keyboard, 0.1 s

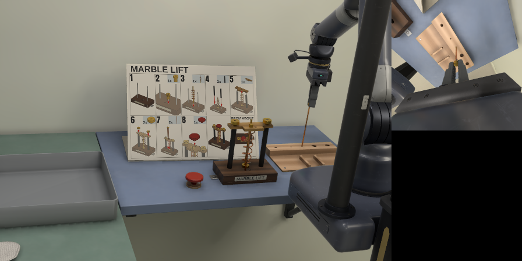R 431 627 1823, -2 100 -3, 2 3 100, 10. Base. Camera 805, 3 38 92, 100 -9 0

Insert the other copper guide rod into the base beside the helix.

> r10 x10
